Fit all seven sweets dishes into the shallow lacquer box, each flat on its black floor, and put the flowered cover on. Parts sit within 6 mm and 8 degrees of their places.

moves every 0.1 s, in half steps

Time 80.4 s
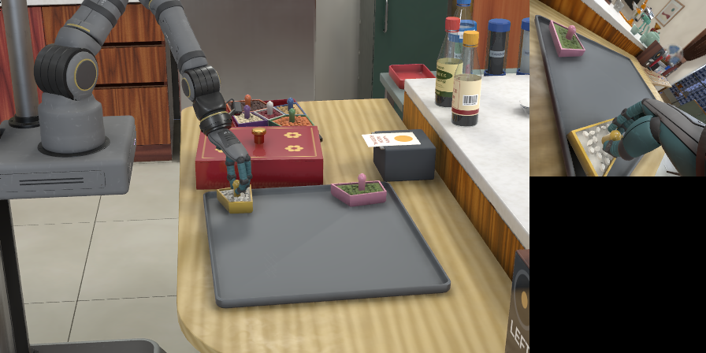C522 R483670655500600500555500417012t513527605i520550606m505552605e429573722

Rt500506500i500494500m500495500
Rt500501499i500499499m500495500
Rt501506498i499497498m500499499
Rt501510497i499495498m500497498
Rt501510497i499496499m500499498
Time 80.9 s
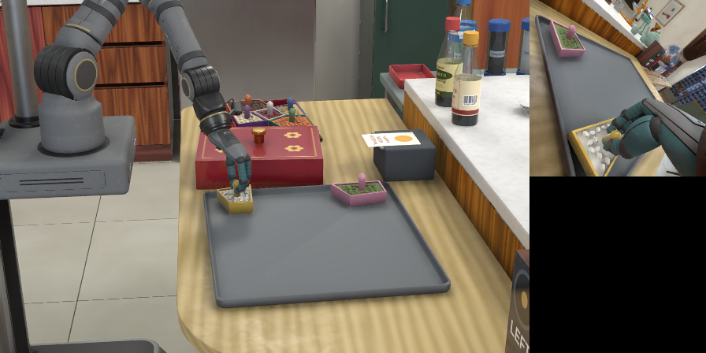C522 R483670655500600500555500417008t513528605i520548605m505549605e429573722

Rm500498499
Rt501508498m500497499
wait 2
R500490498i499495498m500496498
R500474498t501508497
R500444498e472518543
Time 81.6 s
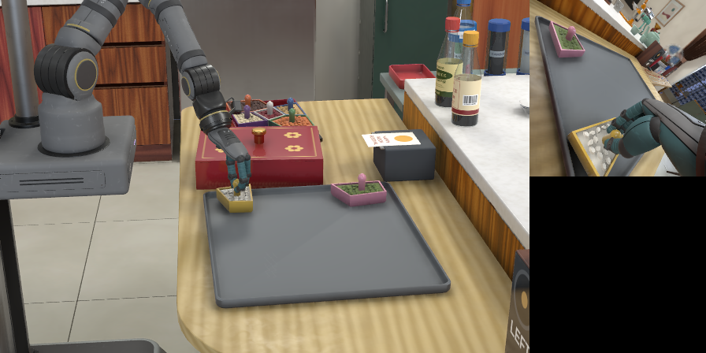C522 R483669655500600500555500417007t513529605i520547606m506549605e428573723

R502414502t501509497
R505386518500494500500
R508372542500486500500t501510497i499495498
R513392579500472500500
R519424615500462500500m499496498
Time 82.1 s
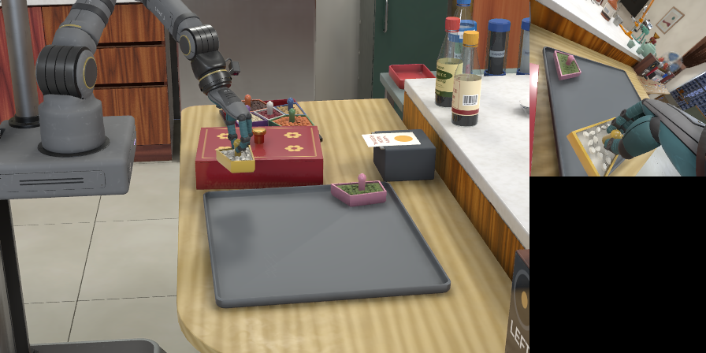C522 R484648660500600500561500421007t512529604i520547605m506549605e415577734

R526460641500452500500e409508530
R529482653500448500500
R529496655500446500500
R527500657500446500500
R527500657500446500500
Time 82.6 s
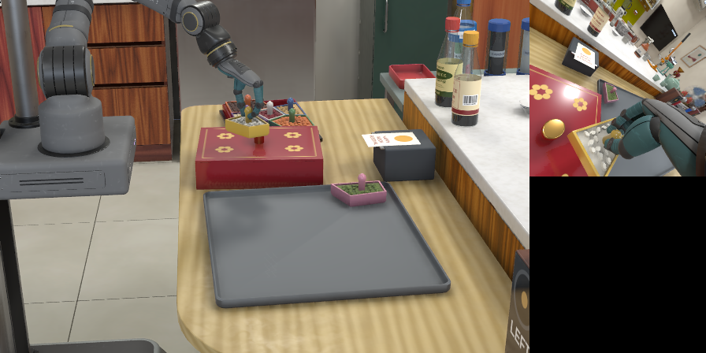C522 R490643691500600499585500447007t512529604i520547605m505549605e398578738

R529500659502446500500
R529500657502446500500e482490493
R529500657502446500500e494490492
R529498657502446500500e504492494
R529498657502446500500e516492493
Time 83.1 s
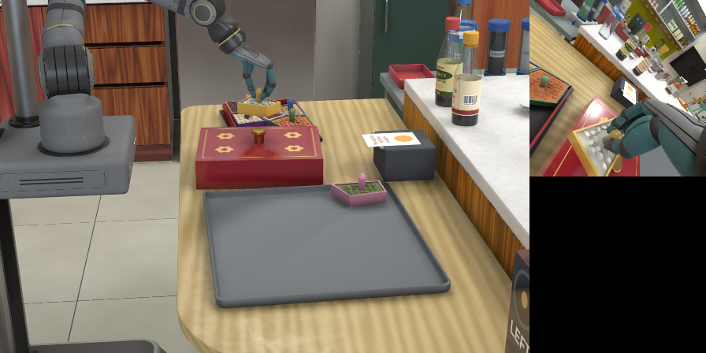C522 R495643724500600499599500483007t512529604i520547605m505549605e394576737

R529498655502446500500e526496497
R529498657502446500500e534500499
R529498657502446500500e544506502
R531498657502444500500e550512508
R531498655502444500500e559520511
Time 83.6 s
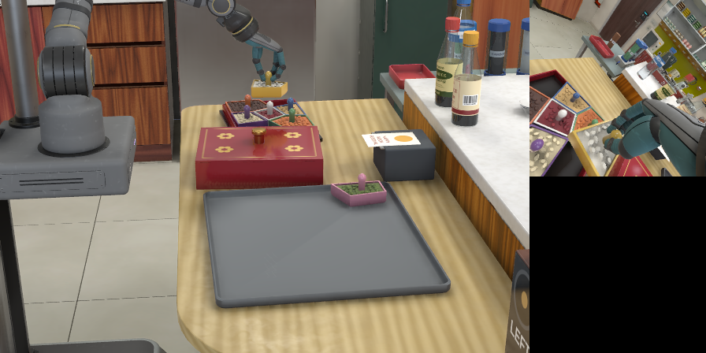C522 R501643757500600499598500522007t512529604i520547605m505549605e400577738

R531498655502446500500e567530513
R531500655502446500500e573542515
R531506653502448500500e581554515
R528530637502452500500e583566514
R523558615502460500500e579572513
